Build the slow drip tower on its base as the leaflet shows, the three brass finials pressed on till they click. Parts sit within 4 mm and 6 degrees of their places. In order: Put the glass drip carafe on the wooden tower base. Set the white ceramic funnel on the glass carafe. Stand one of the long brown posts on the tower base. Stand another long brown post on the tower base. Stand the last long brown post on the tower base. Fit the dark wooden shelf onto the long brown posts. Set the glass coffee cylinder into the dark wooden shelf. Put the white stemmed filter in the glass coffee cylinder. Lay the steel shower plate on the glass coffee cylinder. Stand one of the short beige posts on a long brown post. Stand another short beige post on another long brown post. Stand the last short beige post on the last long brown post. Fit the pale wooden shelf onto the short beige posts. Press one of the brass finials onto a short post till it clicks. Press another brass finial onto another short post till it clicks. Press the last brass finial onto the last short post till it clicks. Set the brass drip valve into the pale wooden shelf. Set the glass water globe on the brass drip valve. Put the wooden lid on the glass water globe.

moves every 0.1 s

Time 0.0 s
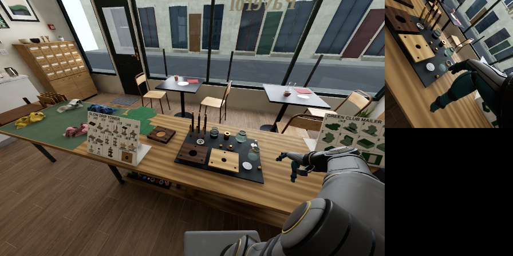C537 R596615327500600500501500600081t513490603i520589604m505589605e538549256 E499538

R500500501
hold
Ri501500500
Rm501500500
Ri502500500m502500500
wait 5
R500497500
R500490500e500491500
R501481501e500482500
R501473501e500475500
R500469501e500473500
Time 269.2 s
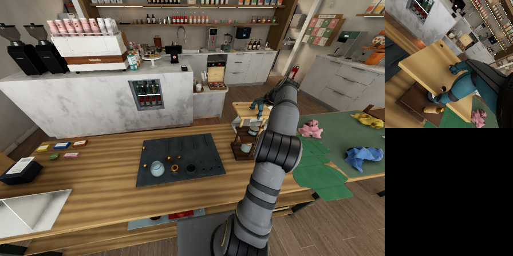C541 R587598390500600499498501600064t513502605i519578606m506579605e548560298 E491541

R549514495
R535522497501501499500
R519523498
R509518499
R503511499i502494501m497492500
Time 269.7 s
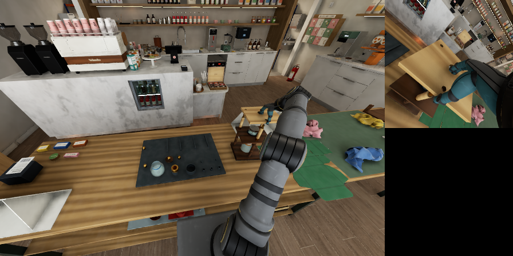C541 R599606388500600500499500600064t513502605i519578606m506579605e555565300 E491541

R500505500
hold
hold
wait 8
R500500500500500501500
R500502499501500502500
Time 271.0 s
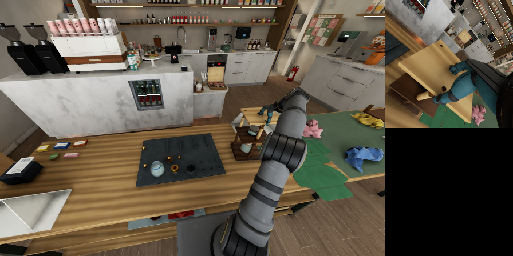C541 R599607388500600500499500600064t513502605i519579606m506579605e555564300 E491541

R501504498501500503500
R501505498501500503500
R501505499
R500506499
R500506500
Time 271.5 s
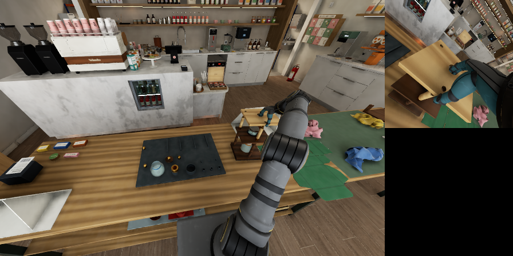C541 R599609388497600501499499600064t513502605i519579606m506579605e555565300 E491541

R500506500
R500506500
R500506500t499514500i503494501
R499506500
R499506500
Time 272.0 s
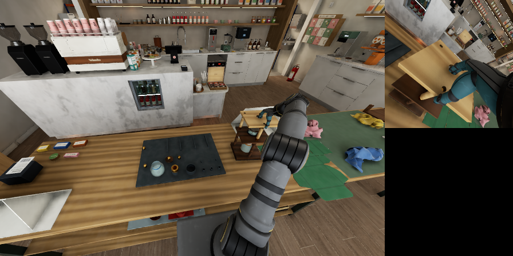C541 R599612388497600501499499600064t512502605i520579606m506579605e555564300 E491541

R500506500
R500506500
R500506500
R500506500
R500505500
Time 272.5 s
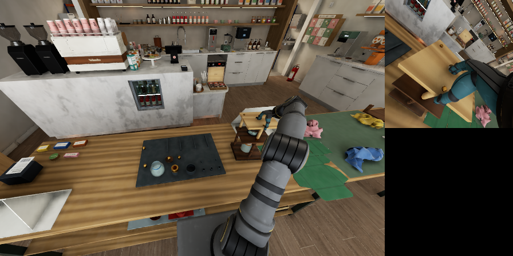C541 R599615388497600501499499600064t512502605i520579606m506579605e555564300 E491541

R500505500
R499504500
R499503500
hold
Rt501514500
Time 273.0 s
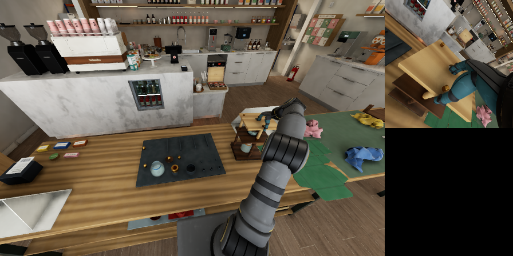C541 R599617388497600501499499600064t512502605i520579606m506579605e556564300 E491541

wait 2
R500500501t501507500i501497500m498496500
Rt499500500i500500501m500500501
Rt500499500i500501500m500501500
Rt500499500i500501500m500502500
Rt500499501i500502500m500502500
Rt500498501i501503500m500503500
Rt500497500i501503500m500504500
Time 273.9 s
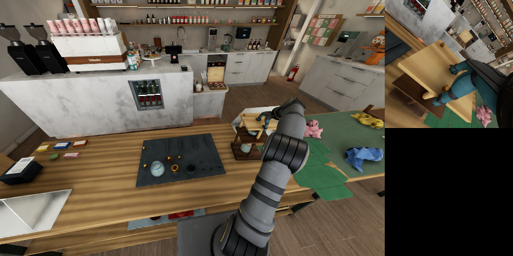C541 R599617388497600501499499600073t512498606i520583606m506583606e556565300 E491541

hold
Ri500501500m500501500
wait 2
Rt500499500m500501500
R500495500500499501500t500497500m499501500
R500486500i500501499
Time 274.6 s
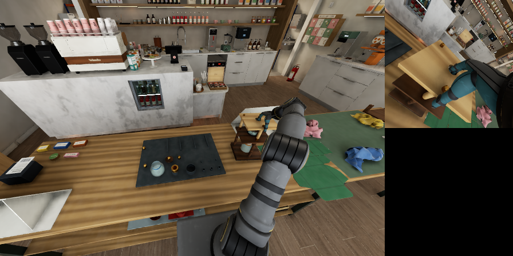C541 R599616388496600501498499600077t512495605i520584606m506586606e556565300 E491541

R493477500500498500500t501497499
R481472499500495500500
R464476498500492500500i500502500
R448484497500489500500
R436495496500488500500
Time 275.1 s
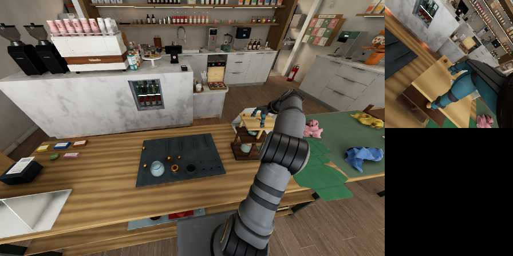C541 R587607388496600501489499599081t513493604i520587605m505586606e552561297 E491541

R430503496500486499500
R428509495500485500500
R428513495500485500500
R429515495500485500500
R430517495500484500500
